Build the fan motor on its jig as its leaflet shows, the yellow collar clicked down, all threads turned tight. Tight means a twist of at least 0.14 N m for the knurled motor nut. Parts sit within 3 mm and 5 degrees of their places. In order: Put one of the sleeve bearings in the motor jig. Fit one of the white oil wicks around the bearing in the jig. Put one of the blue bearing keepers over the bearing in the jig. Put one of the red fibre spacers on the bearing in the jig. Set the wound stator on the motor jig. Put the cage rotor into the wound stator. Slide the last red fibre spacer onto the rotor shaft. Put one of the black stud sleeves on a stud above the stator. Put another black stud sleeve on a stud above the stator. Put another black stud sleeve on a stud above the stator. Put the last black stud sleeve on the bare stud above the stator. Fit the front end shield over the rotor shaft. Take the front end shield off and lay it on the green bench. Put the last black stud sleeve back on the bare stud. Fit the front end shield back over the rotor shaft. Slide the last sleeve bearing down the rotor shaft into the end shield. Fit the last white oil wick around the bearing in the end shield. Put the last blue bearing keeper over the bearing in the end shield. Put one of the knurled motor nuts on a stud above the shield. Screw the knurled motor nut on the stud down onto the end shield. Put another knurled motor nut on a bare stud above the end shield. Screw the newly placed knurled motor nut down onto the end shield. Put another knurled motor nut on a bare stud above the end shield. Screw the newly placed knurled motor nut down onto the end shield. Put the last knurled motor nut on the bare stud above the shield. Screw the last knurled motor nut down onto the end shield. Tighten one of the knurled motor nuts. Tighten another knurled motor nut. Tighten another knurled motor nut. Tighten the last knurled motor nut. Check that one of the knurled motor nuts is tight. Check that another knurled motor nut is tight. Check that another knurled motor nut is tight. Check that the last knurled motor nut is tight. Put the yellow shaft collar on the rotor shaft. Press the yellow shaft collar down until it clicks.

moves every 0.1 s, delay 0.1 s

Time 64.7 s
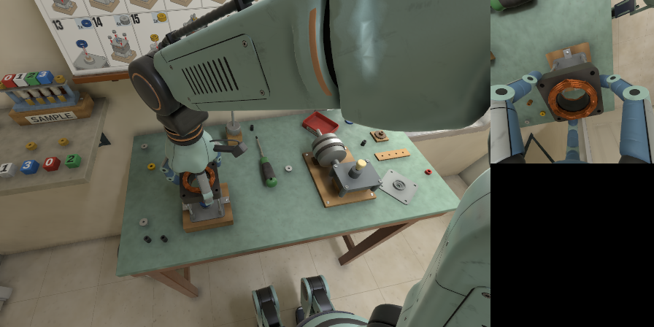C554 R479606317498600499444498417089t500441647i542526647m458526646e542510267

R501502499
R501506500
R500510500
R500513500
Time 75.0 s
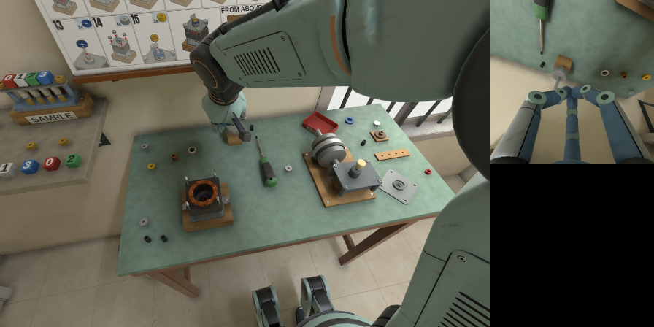C554 R489600354493593535400492503000t500491646i507503645m494504646e544510269

R482473446478515500500
R482471445480514499500t500504501i498500502m503498500
R484474446484512499500t500502499i499500500m504498498
R487479451487510499500t500506497i495497497m508495496
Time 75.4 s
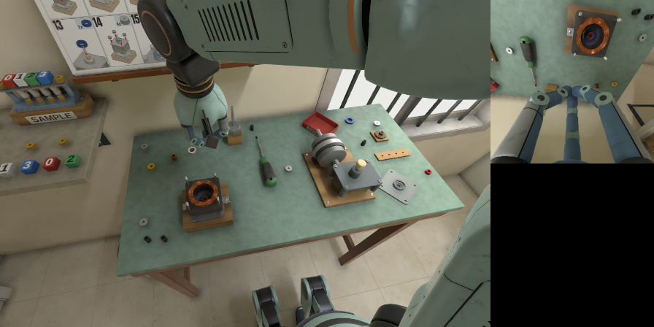C554 R482589330498599510403496525000t500492648i507504647m493504648e545509265

R493489471t500506497i494497497
R497498491
hold
hold
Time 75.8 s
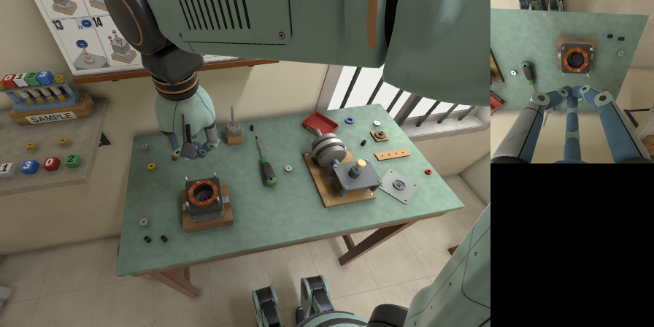C554 R480586322499600504404498530000t500493648i507504647m494504648e546509264

R498499503500501500500
R495500508501501500500t500500498i500500498m501499497
R491506515501502500500t500486500i512507500m488507499
R488512521502504501500t500474500i522513500m477513499
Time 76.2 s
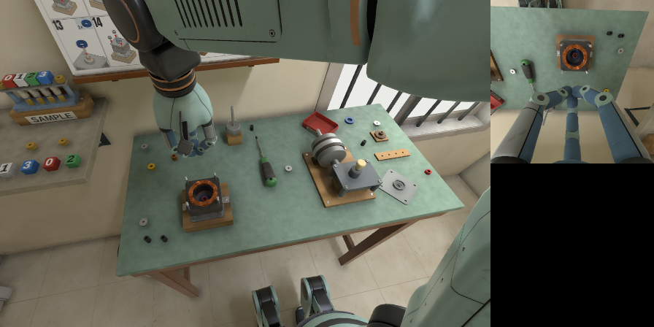C554 R478587326499600505405498531003t500490647i508505646m493504647e543510266

R485518526502505501500t500474500i523513501m476514500
R483521529502506501500
R482523530503507501500
R483525531504507501500
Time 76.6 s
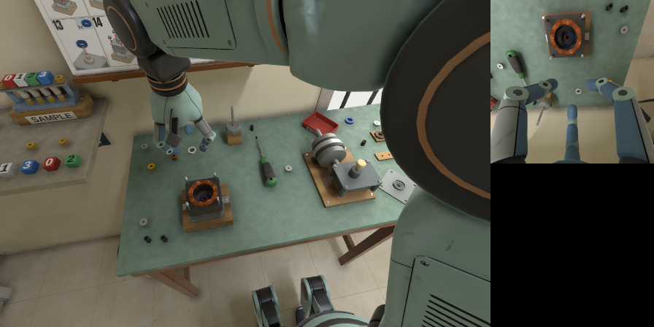C554 R471595338498600507408496540054t500464647i530517647m470518647e534515275

R484526530504509502500
R484527529505510502500
R484529526506512503500
R485531524507513504500
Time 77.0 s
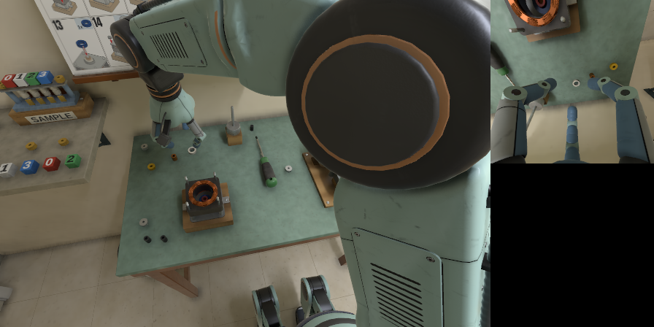C554 R464607351497599514415490552056t500464647i531518647m469518647e526522284

R487529522506512503500
R488526520505509503500
R489522517505507503500
R491518513504505502500
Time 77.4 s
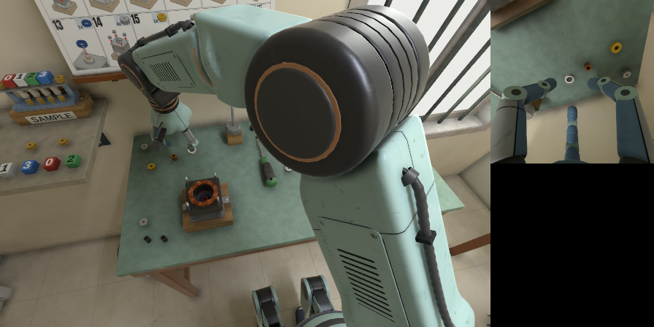C554 R459619360496597522425483563056t500464647i531518647m469518647e520528289

R495514507
R498511503
R500506501
hold
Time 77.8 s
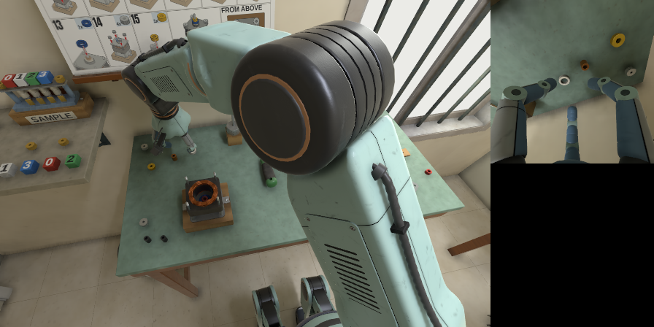C554 R457623362496597524426481564056t500464647i531518647m469518647e518531291

hold
hold
R510497499503494499500t500513500i488494500m511493500
R523493499506487497500
R537488499510476494500t500512499i489494499m511494499
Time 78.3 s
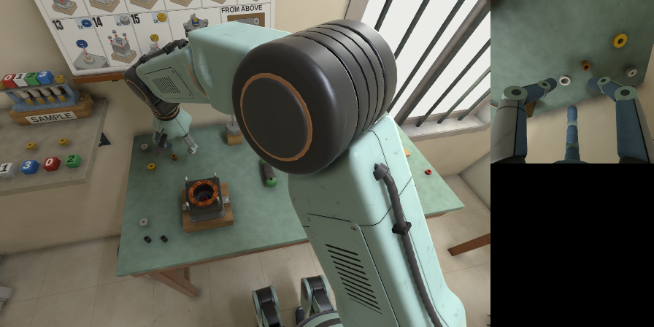C554 R460623362495596526422480559046t500470647i527515647m473516647e522527289

R545485501514466491500t500512495i484491493m516491493
R550484506516462488500t500502499i497498499m503499499
R551486511516464486500t500510496i487492493m513492493
R543491514514470487500t500495502i504502502m496502502
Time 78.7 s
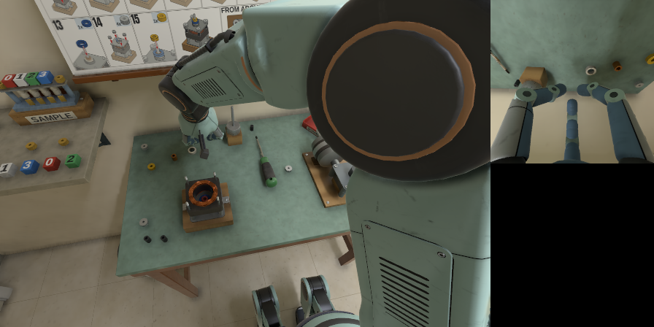C554 R479616364491590543402485510019t500481644i514508644m485509644e536516279

R533496515511478489500t500497502i505503502m495503502
R521501516506488493500t500494503m492505504
R511504515503495497500i505503502
R505503510
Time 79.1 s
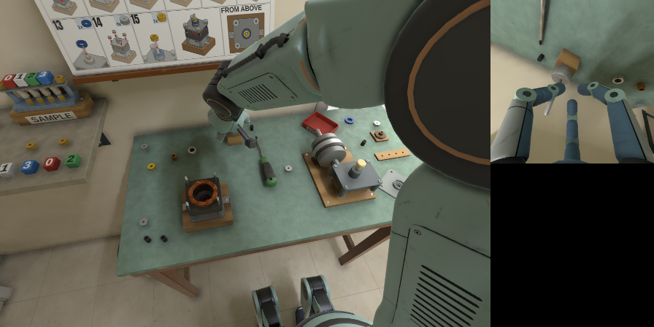C554 R492615371489585552402499482027t500478646i518510646m482511646e540515278

R502501504500500499500
hold
hold
R500502504
